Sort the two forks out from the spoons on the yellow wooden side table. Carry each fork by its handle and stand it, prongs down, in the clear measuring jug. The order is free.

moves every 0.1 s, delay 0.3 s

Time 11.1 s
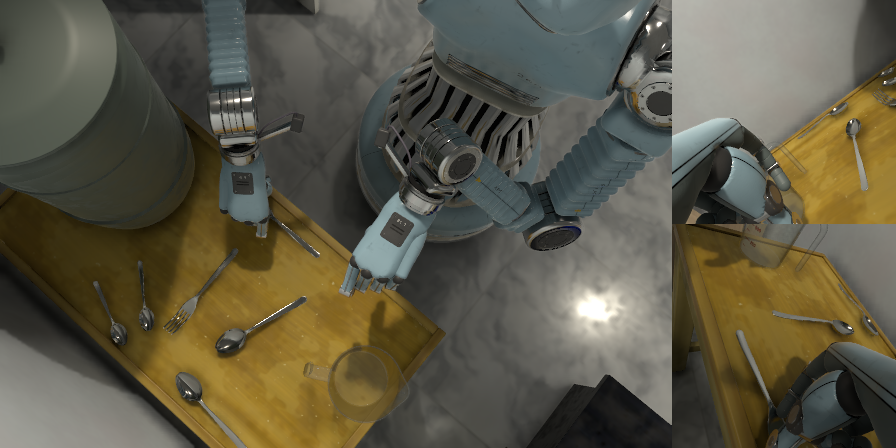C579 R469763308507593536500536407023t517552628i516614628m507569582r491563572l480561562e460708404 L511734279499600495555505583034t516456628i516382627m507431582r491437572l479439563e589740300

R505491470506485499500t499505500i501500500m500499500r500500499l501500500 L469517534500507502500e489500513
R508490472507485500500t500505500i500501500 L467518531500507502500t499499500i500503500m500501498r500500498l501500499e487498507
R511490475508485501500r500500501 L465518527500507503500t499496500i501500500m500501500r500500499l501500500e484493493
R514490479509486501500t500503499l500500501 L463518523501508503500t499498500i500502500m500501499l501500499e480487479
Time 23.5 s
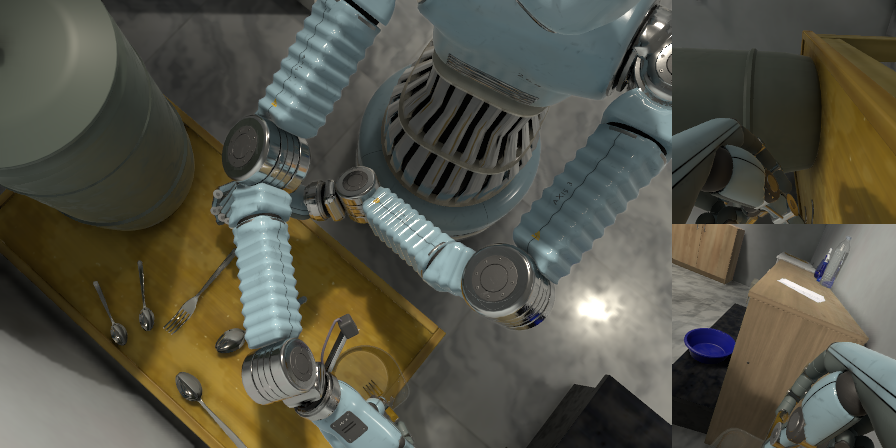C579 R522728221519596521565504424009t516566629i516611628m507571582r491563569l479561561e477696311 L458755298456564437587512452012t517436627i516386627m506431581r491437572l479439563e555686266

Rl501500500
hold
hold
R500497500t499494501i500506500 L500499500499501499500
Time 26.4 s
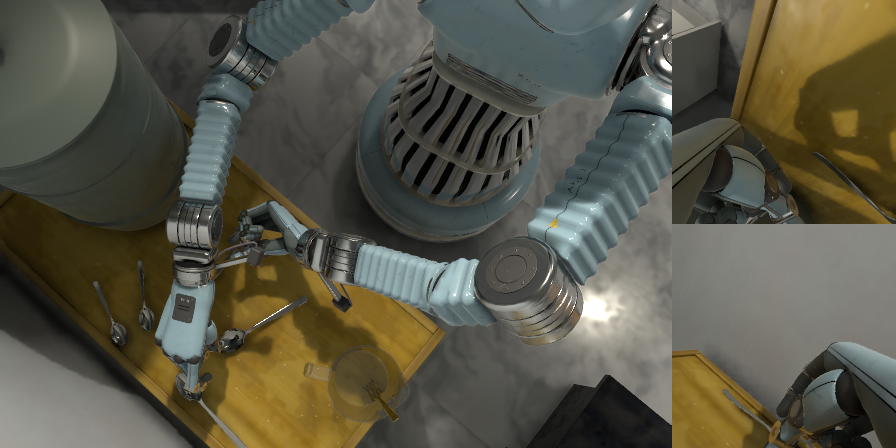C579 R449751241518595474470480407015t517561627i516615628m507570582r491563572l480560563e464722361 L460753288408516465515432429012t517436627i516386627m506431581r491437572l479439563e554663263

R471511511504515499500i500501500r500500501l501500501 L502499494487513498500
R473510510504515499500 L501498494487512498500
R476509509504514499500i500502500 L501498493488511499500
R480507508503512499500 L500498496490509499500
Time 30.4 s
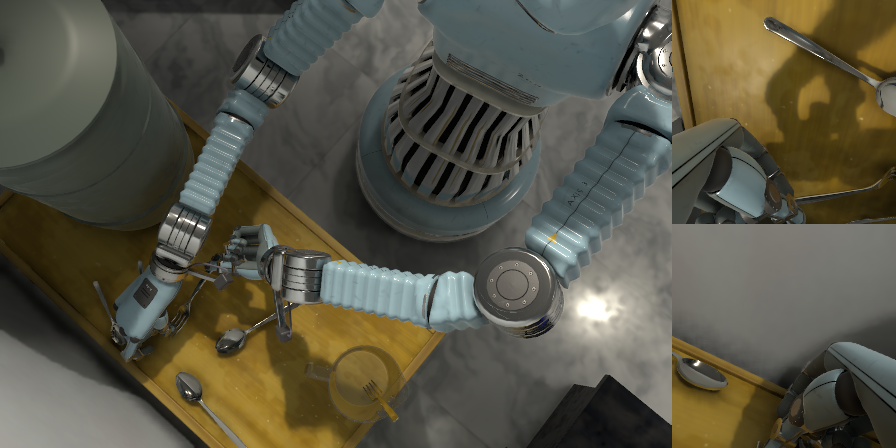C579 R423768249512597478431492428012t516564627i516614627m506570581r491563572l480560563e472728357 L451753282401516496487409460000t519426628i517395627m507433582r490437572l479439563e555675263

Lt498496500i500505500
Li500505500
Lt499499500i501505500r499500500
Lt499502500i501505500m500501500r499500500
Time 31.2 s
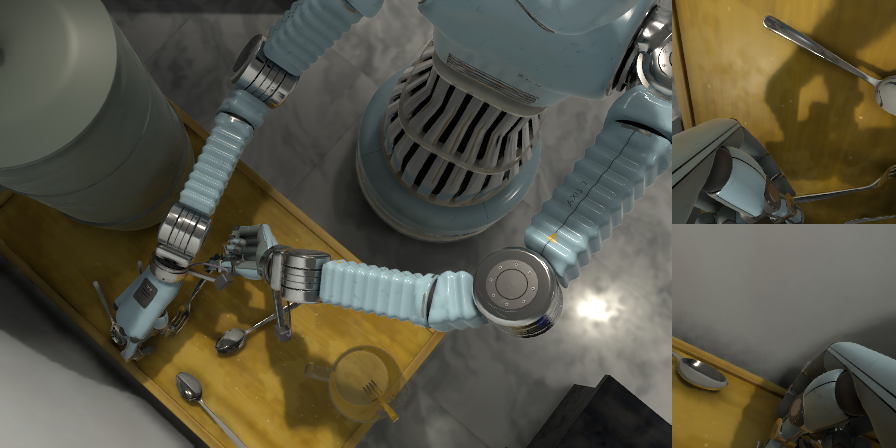C579 R423768249512597478431492428012t516564627i516614627m506570581r491563572l480560563e472728357 L451753282401516496487409460000t518424627i518400628m507429582r490437572l479439563e555675263

hold
Lt499498500
Li500501500
Lt499495499i500503499m501501499r500500499
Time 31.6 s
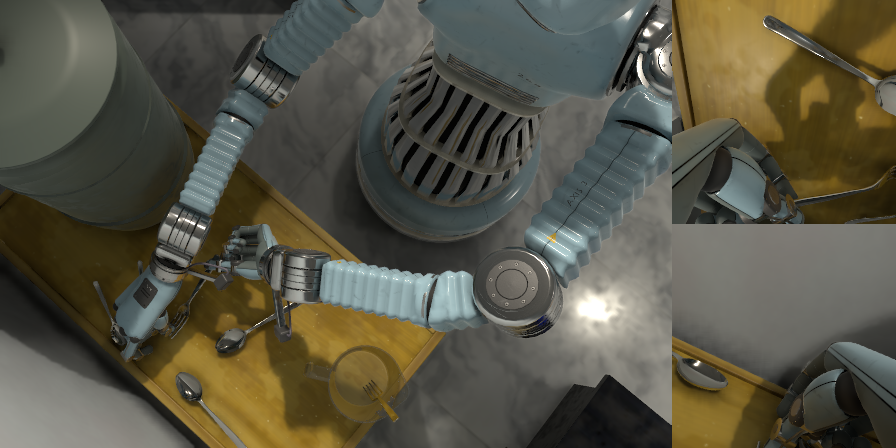C579 R423768249512597478431492428012t516564627i516614627m506570581r491563572l480560563e472728357 L451753282401516496487409460000t517425627i519404628m506430582r490437572l479439563e555675263

Lt499492498i500506498m501501496r500500496l501500497
Lt500490497i501508497l501500496
Lt499492497i500508497m501501496r500500496
Lt499492497i501509497m501501496r500500496l501500496
R500499501m499500500 L501497500r500500496
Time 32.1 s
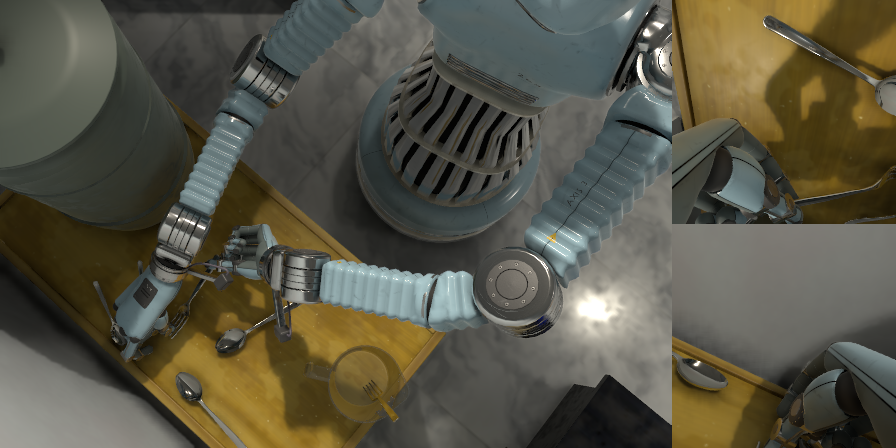C579 R423768249512597478431492428012t516564627i516614627m506570581r491563572l480560563e472728357 L451753282401516496487409460000t517422627i519405628m506430581r490437571l479439562e555675263

R499494500 L501494501501500499500i501509498r500500496l501500497
R498488499 L503485502r500500496l500500497
R498484497500500500500t500501499 L505475503502500499500
R497483496t501500500 L511464503505500498500r499500496l500500497
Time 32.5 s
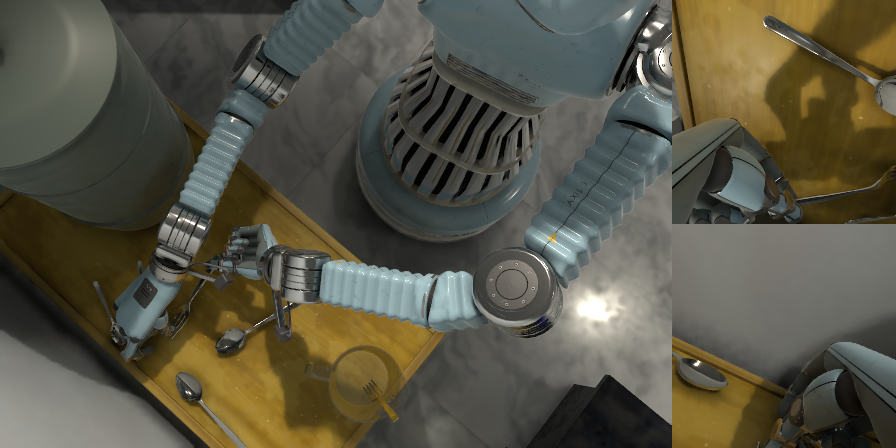C579 R423768249512597478431492428012t516563627i516614627m506570581r491563572l480560563e472728357 L451752282401516496487409460000t518420626i519406627m506430580r491438566l479439557e555675263

R497484495501500500500t502500500 L517456501508500496500
R497487495502501499500m500499500 L523453497510500495500r499499497l500499497
R498489496 L528456493512500494500
R499493498501501499500 L533462488514500493500
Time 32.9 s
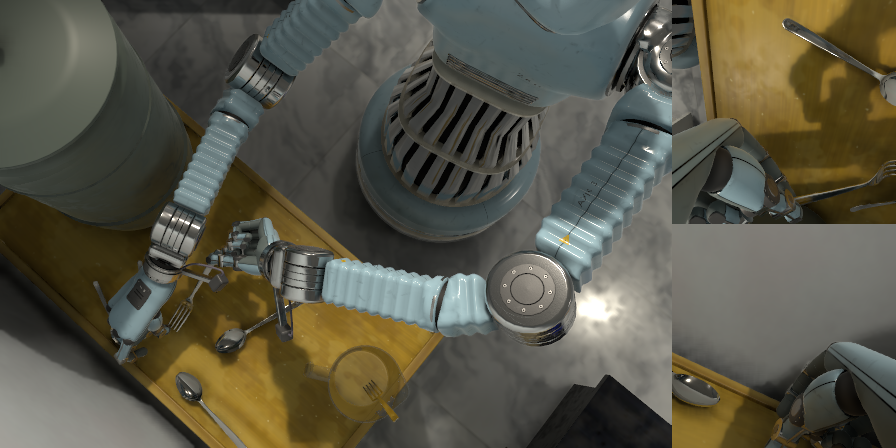C579 R422762248512597478431492428011t516564627i516614627m505570581r491563572l480560563e470727356 L454742283402518497485412456000t518420626i518406628m507430580r491438562l479439554e558668260

R500495499502501498500t499500500m501499500 L536467485515500492500t498493498r500498499
R501496499502501498500 L537469483515500492500
R501496500502501499500 L537469482515500492500
R501495500502501499500 L538469481514500492500
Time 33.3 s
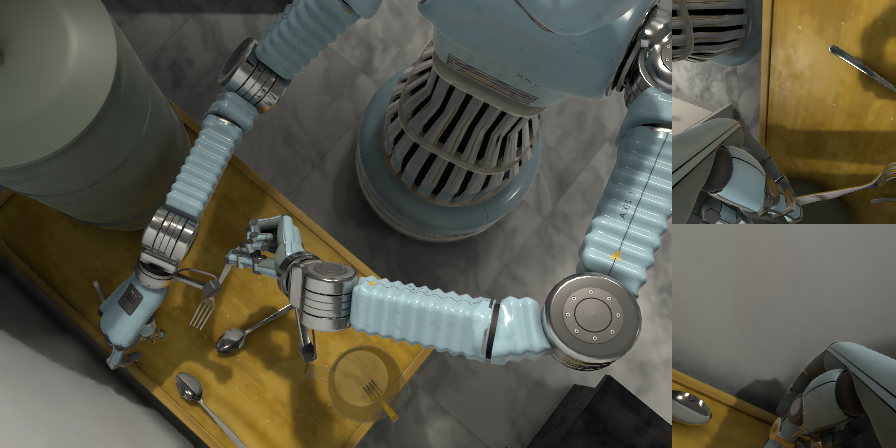C579 R421758247513597480430495429012t517564627i516614627m505569581r491563572l480560563e469724353 L466724280404527500478422441000t518420626i518406628m507430580r490438559l478438551e570660253

R500494499502501499500m501500500 L538470480514499492500
R501493499502501498500 L537470478514499492500
R501494500503501498500 L537471477514499491500
R501493500503501498500 L537471476513498491500
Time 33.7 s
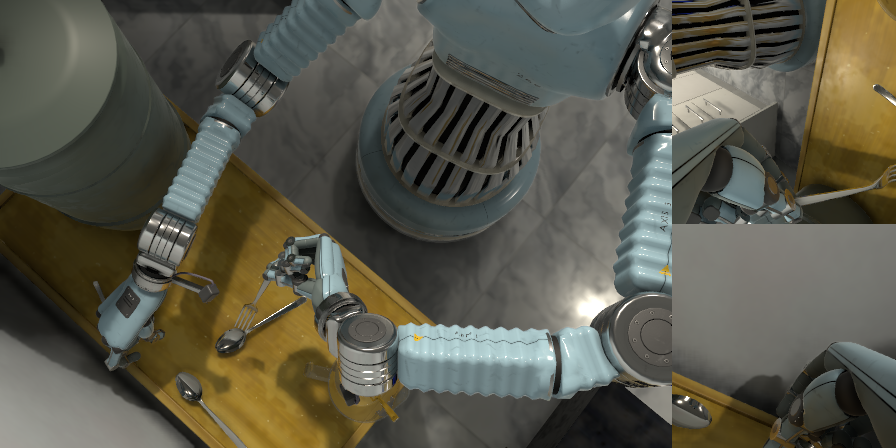C579 R422756247515597483429499430012t517563627i516614627m506569581r491563572l480560563e468723351 L482711273408538506470440426000t518420626i518406628m507429580r491436558l478438551e583658249

R501492499503501498500 L536472475513497491500
R501491499503501498500 L535473472512497491500
R501491499504502497500 L533475469511497490500t497493498i502510497m500501496r499499499e504491501
R501489498504502497500 L528480468509496490500
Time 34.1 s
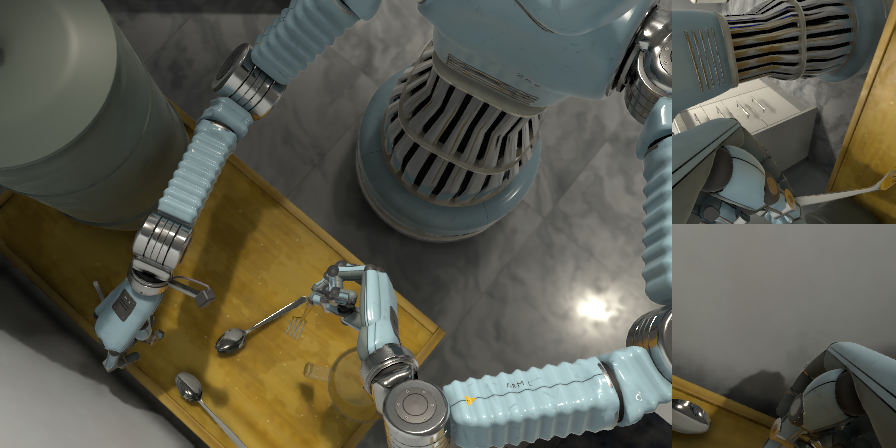C579 R422753246518598487428504431012t517563627i516614627m507569581r491563572l480560563e467721349 L499699264413547512466460415000t518420626i518406628m507429580r491436558l478438551e593656248

R501489498504502497500 L521486469506495490500
R500492499504501497500 L513493476503496492500
R500495500503501498500 L505497485501498495500
R500497501 L502499493
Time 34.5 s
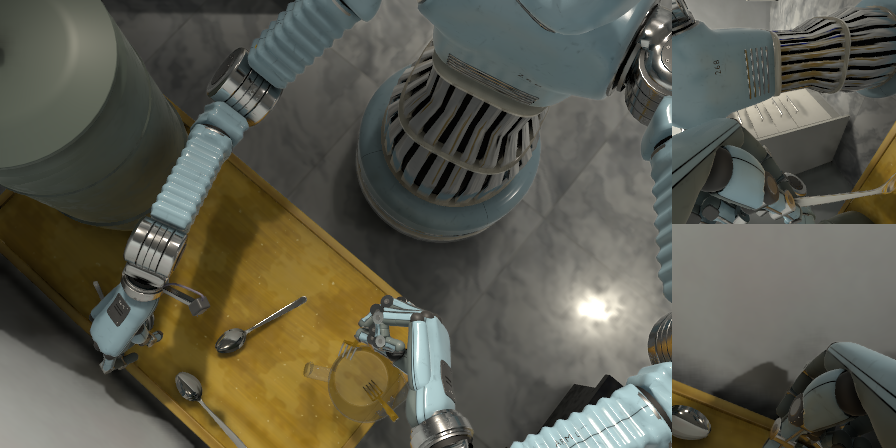C579 R423749246521597491426510433012t517563627i516614627m507569581r491563572l480560563e466718345 L513688251419556516467479408000t517421626i519407628m506429579r490436558l478438551e596652248

Rm499500500 L501500498499499499500
hold
L500499500
R500499500
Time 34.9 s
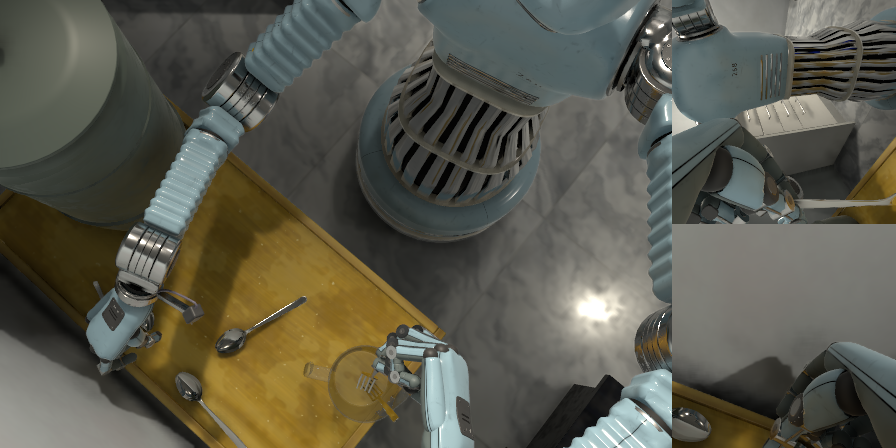C579 R423747246524597495426515435012t517563627i516614627m507569581r491563572l480560563e465715342 L517687244423562515469484406000t517420626i519407628m506429579r490436557l478438551e592652248

L500500500
Rm501500500
L500504501
L501513503
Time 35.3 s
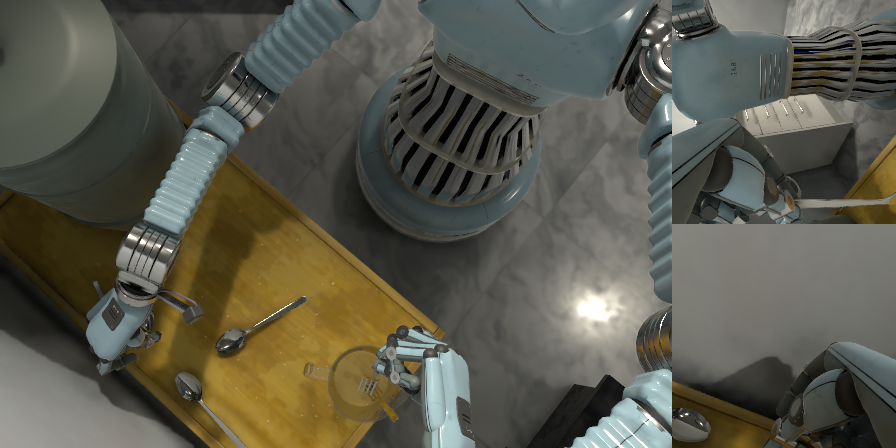C579 R423747246524597495426515435012t517563627i516614627m506569581r491563572l480560563e465715342 L517687244423563514469484406000t517420626i519407628m506429579r490436557l478438551e593652248

L502525504501500500500
L503535505
L503542506501500500500
L503546506
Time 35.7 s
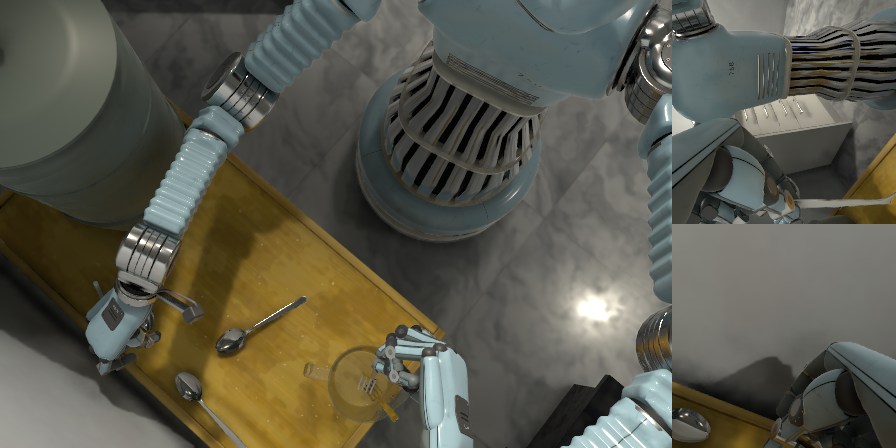C579 R423747246524597495426515435012t517563627i516614627m507569581r491563572l480560563e465715342 L517689244423563514469484406000t517420626i519407628m506429579r490436557l478438551e593653248

L502547504
L501545502
L501539501e495517501
L501530500
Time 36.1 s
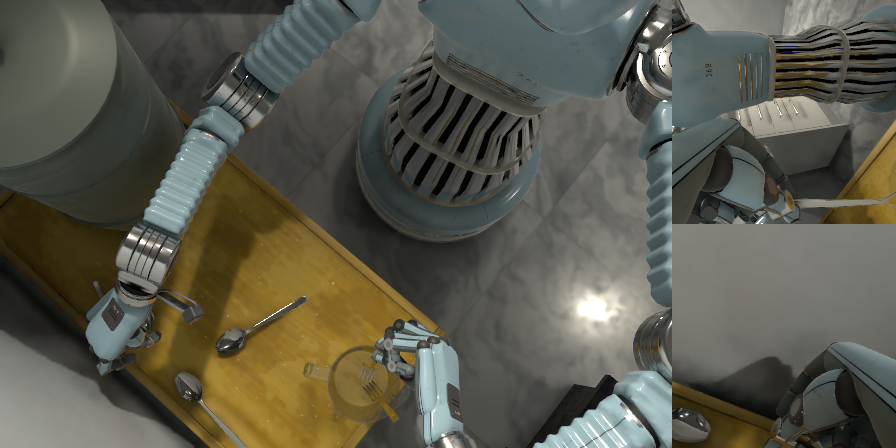C579 R423747246524597495426515435012t517563627i516614627m507569581r491563572l480560563e465715342 L518707246423562515469485406000t517420626i519407628m506429579r490436557l478438551e596662247

L501520500
L501514500
L500508501t499496499i500505498m501501498
L500504501t500499500i500501500m500500499
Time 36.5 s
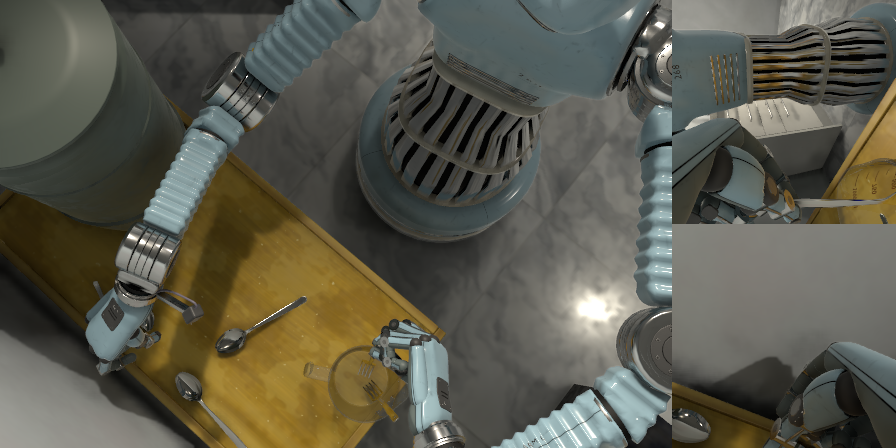C579 R423747246524597495426515435012t517563627i516614627m507569581r491563572l480560563e465715342 L518724247423562516469485406000t517420626i519407628m506429579r490436557l478438551e594670247

Lt500501500i500498500m500500499
Lt499506501i500496500
Lt499509501i499489499m500501500r500500502l500500502
Lt499516500i498482499m501501501r500501506l501501505
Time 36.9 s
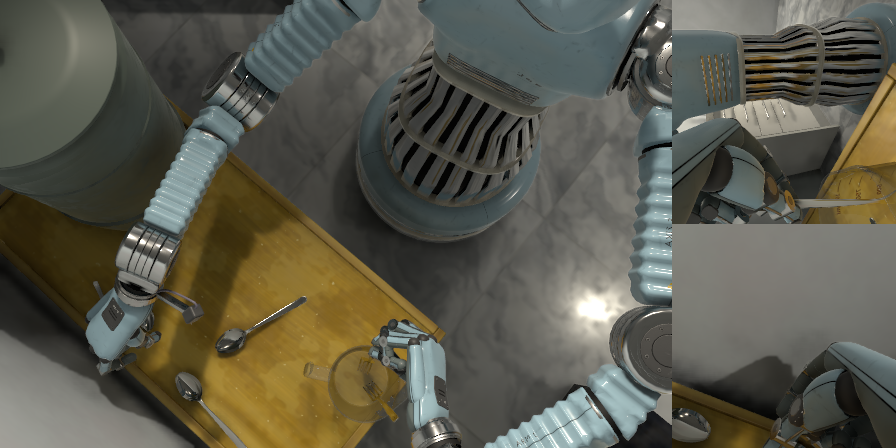C579 R423747246524597495426515435012t517563627i516614627m507569581r491563572l480560563e465715342 L518729247423562515469485406000t517421627i519406628m506429580r490436557l478438551e593672248

Lt498512500i498487500r500501505l502503506
Lt499503499i498494500r500501508l501500505
Lt500497500i499501500m500501501r500500505l501499504
Rm499500500 Lt500499501r500499505l500499504
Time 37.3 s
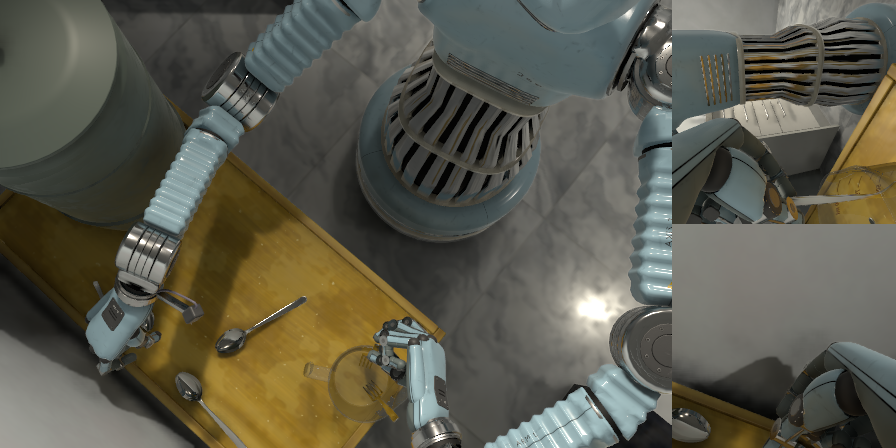C579 R423747246524597495426515435012t517563627i516614627m507569581r491563572l480560563e465715342 L518729247423562515469485406000t517429627i518395627m506430580r490436560l478438553e593672248

Lt500498499i500501500r500500503l501500502
Lt500494497r500500503l501500502
Lt500496498l501500502
Lt499498499r500500502
